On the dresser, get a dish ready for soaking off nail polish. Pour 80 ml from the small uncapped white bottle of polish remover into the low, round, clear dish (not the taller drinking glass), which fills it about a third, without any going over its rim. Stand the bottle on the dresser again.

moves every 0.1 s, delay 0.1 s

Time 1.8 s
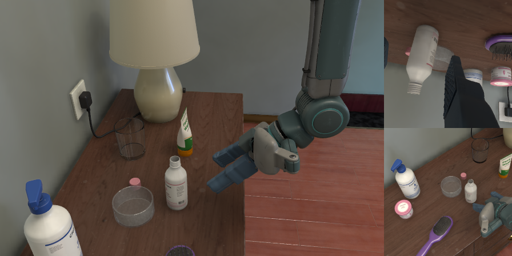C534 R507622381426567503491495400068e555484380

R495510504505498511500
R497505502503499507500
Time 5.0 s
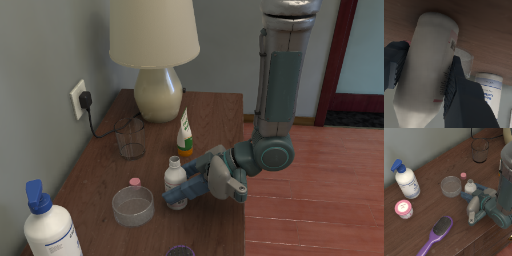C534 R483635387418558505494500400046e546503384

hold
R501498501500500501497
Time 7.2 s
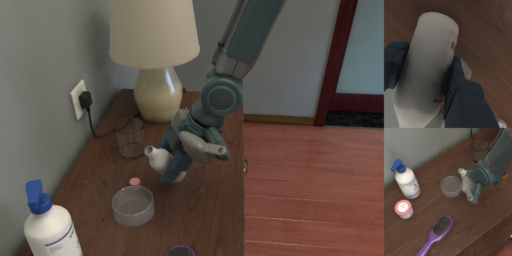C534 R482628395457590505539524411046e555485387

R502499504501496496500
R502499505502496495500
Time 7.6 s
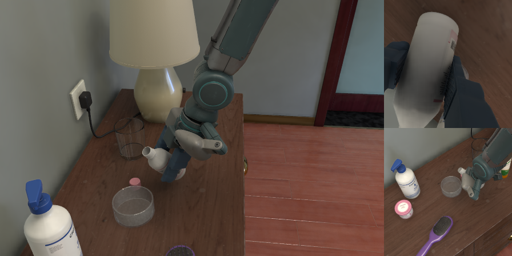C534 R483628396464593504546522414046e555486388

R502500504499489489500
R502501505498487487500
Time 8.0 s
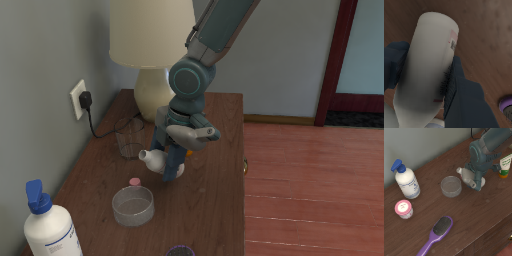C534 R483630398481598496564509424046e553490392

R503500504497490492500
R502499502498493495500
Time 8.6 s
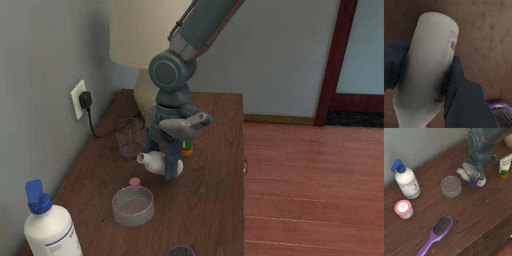C534 R484630399492599491573499432045e551494394

R502500501502500499500
R503502502504500497500
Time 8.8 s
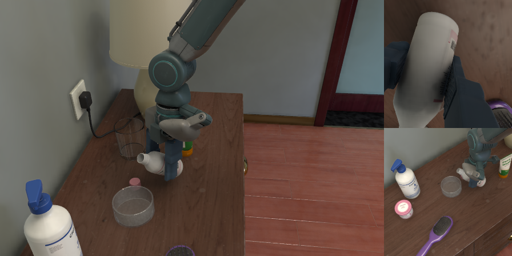C534 R484631399493599492573500432045e551494394

R505506502507499494500
R507509503510499492500
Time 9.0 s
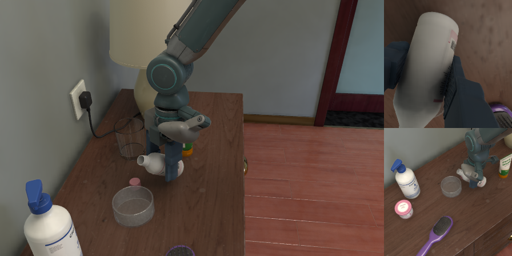C534 R485632400497600496574499432045e550496392

R507510503512500491500
R506509504512500491500
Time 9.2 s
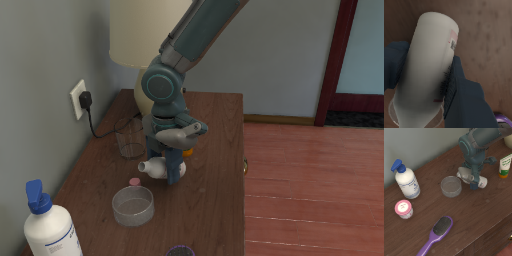C534 R486635400504600505574500432045e548500390

R506508504511499491500
R505507504511500491500
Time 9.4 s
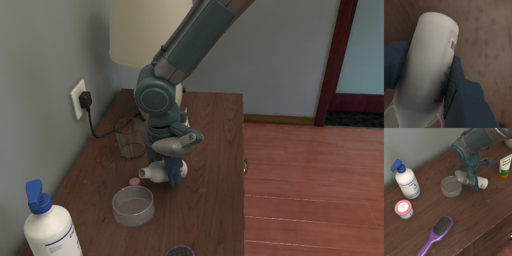C534 R487637401511599513574500433045e546504387

R504505504510500491500
R504503503509500492500
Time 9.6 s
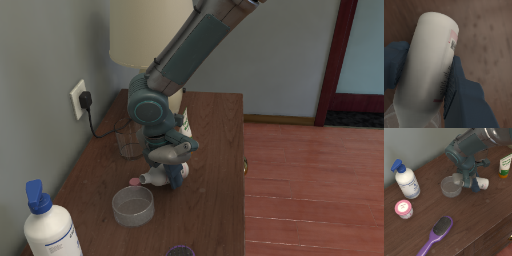C534 R488639402518596520574500433045e544509384

R503499502507500494500
R503497501506500496500
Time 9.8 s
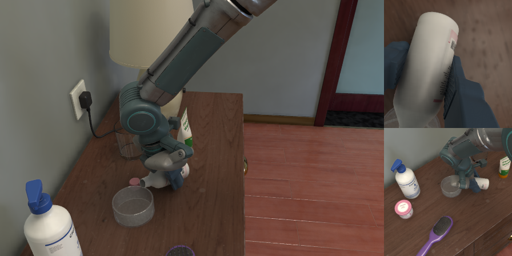C534 R488639402523594525574500432045e543513383

R502496502505500497500
R502497501504500497500
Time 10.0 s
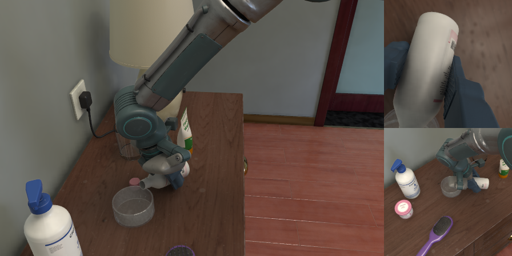C534 R488638403526592529574501432045e543515382

R502497501503499497500
R502497500502499498500
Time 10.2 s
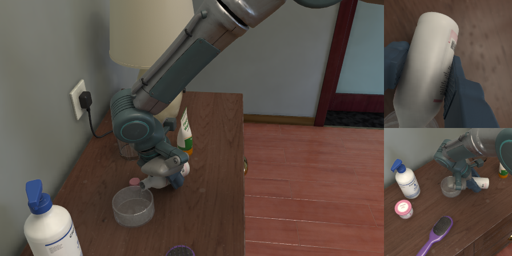C534 R488638403528591531574501433045e542516381

R502497500501500499500
R501497500501500499500
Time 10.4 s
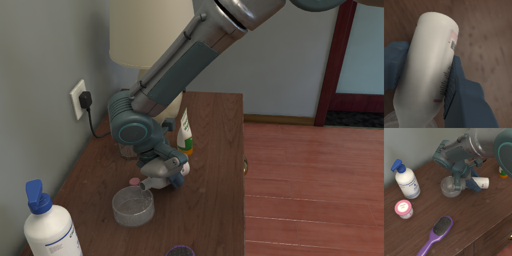C534 R489638403529590532574500433045e542517380

R501498501501500499500
R501498501501500499500
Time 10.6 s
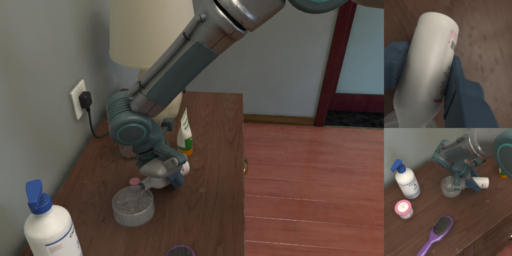C534 R489638403529590533574500433045e542517380

R502497501501500499500
hold
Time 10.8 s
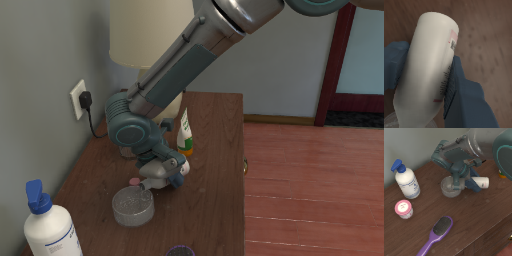C534 R489638403530589533574500433045e542518380

R501497500501500500500
R501497500502500499500
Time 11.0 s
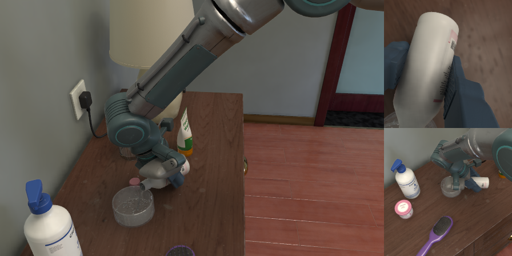C534 R489638403531589534574500433045e542518380

R501497500
R502497501501500499500
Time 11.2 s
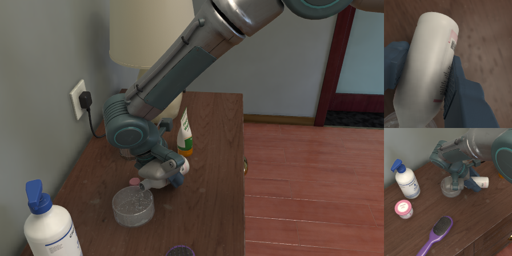C534 R489637403532588535574500433045e542519379

R502498501501500499500
R502499501501500499500
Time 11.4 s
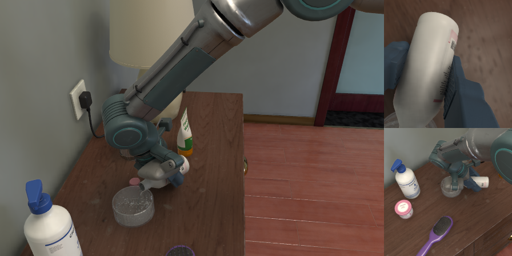C534 R489637403532588536574500433045e542520379

R502498500502500499500
R502497500502500499500
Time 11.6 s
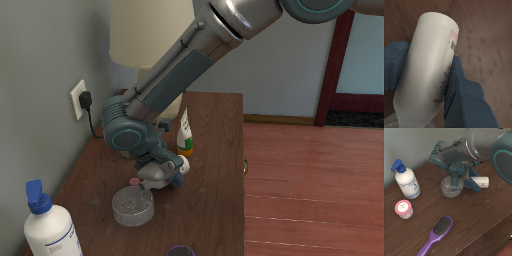C534 R489637403533587537574500433045e542520379

R501497500502500499500
R501496501502500499500
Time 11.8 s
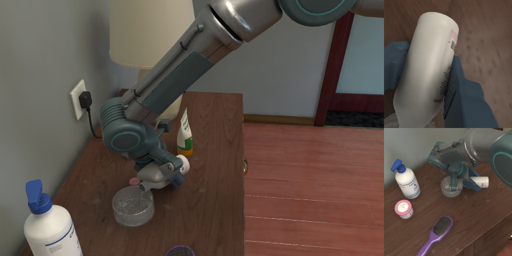C534 R489637403534586538574500433045e541521378

R502496501502500498500
R502496500502500498500
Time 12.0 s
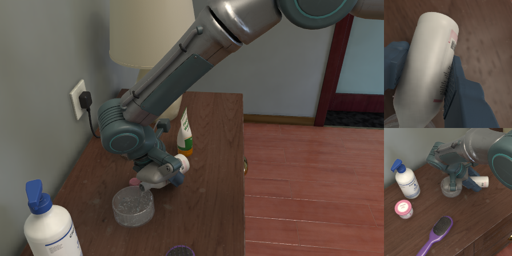C534 R489636403535585539574500433045e541522378

R502497500502500498500
R501497500502500499500
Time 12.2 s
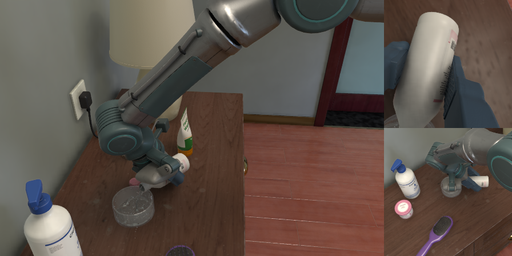C534 R489636403537584540574500433045e541523377

R501496501502500499500
R502496501502500498500
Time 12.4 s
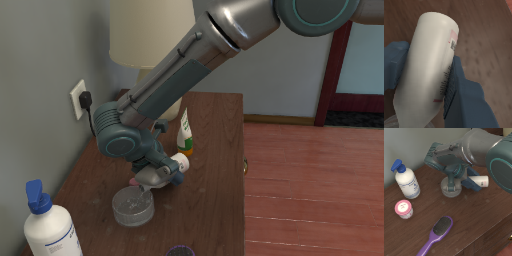C534 R489636403537583542574500433045e541524377

hold
hold
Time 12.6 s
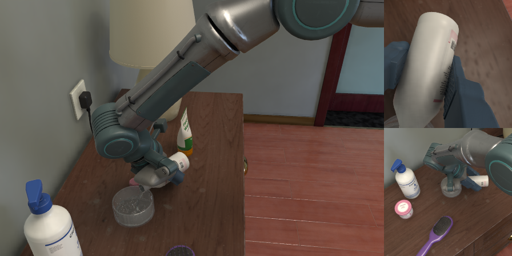C534 R489635403539582542574500433045e541525377

hold
hold
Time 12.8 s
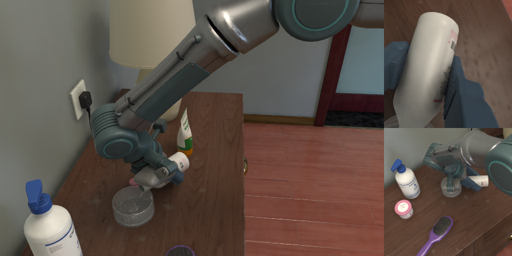C534 R489635403539582542574500433045e541525377

hold
hold
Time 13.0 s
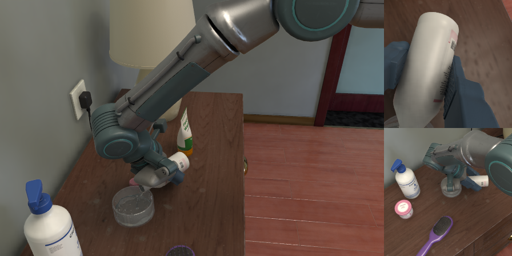C534 R489635403539582542574500433045e541525377

hold
hold
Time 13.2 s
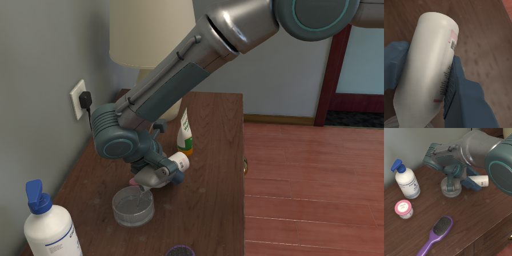C534 R489635403539582542574500433045e541525377

hold
R501498500
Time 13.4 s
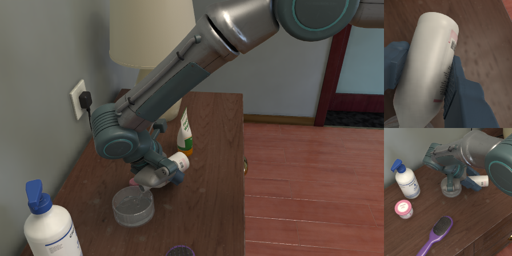C534 R489635403539582542574500433045e541525377

hold
hold
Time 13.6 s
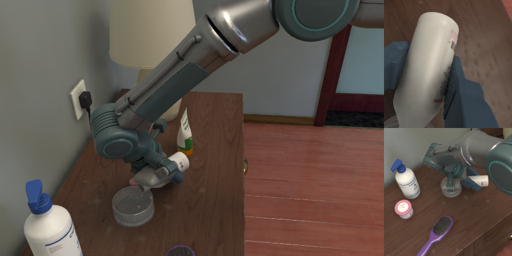C534 R489635403539582542574500433045e541525377

hold
R501497500501500500500
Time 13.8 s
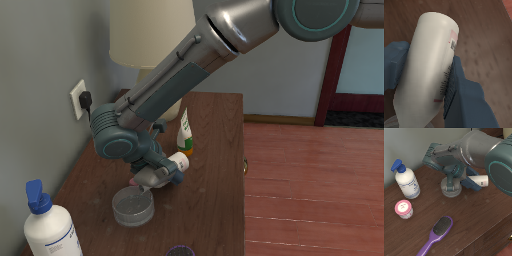C534 R489635403539582542574500433045e541525377

R501496500501500499500
R501495499502500498500
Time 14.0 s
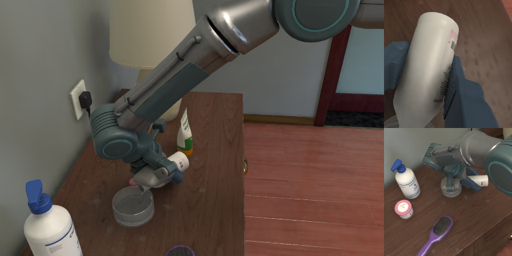C534 R489635403539581543574500433045e541526376

R501495500502500498500
R501495499502500499500
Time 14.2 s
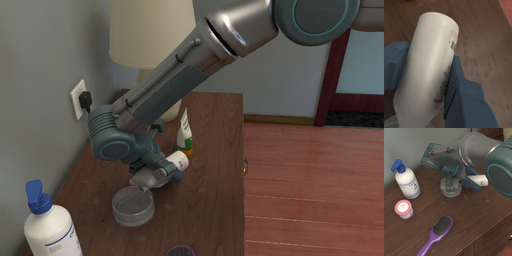C534 R489634403540580545574500433045e541527376

R501495499502500499500
R500495499502500498500
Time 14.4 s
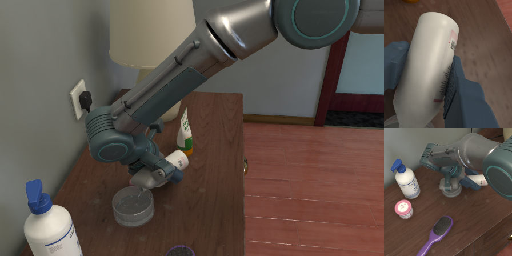C534 R488633402541579546574500433045e541528375

R500496499502500498500
R501497499502500498500
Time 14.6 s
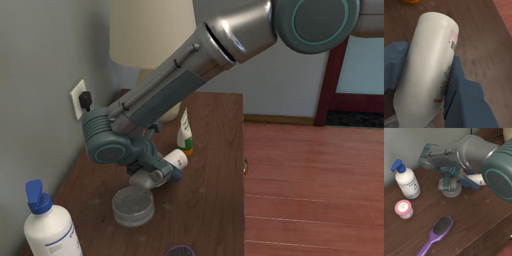C534 R488633402543578547574500433045e540530375

R501497500
R500498500500500501500
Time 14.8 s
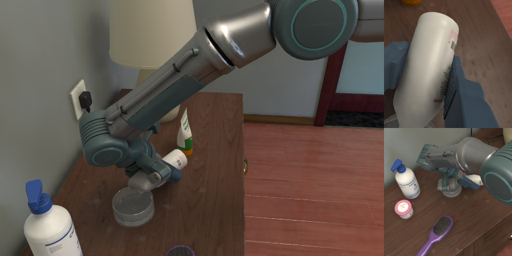C534 R488633402543576548574500433045e540532374

R501500500498500503500
R502501500496500504500
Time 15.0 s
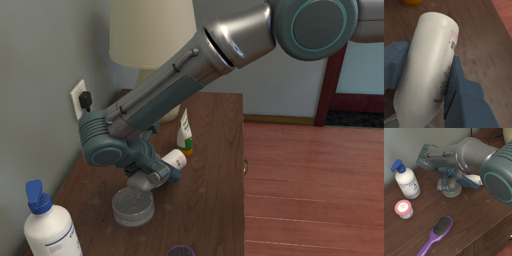C534 R488633402542578547574500433045e540530375

R501502500494500505500
R501503499494500505500
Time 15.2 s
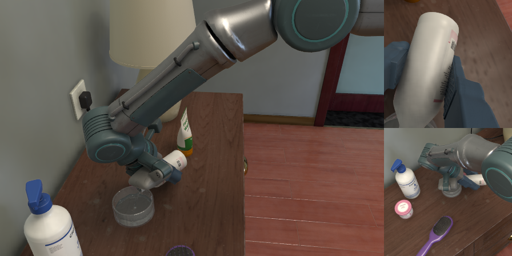C534 R488634402539581543574500433045e541527376

R501503500494500506500
R501503500493500506500
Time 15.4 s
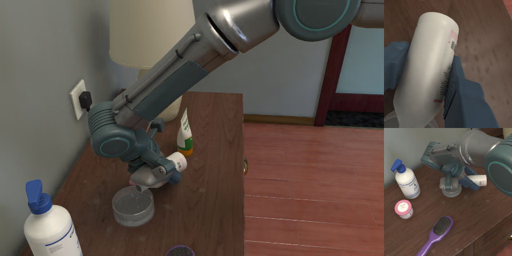C534 R488635402536584540574500433045e541523377

R501502500493500506500
R501502499495500505500
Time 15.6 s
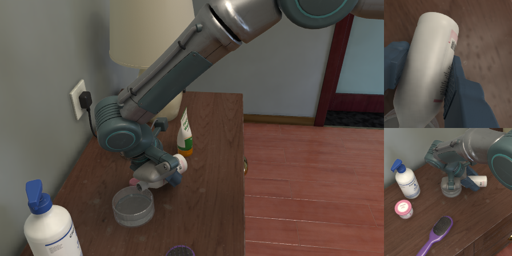C534 R488636402532588536574500433045e542520378

R501501499496500504500
R500500500497500503500
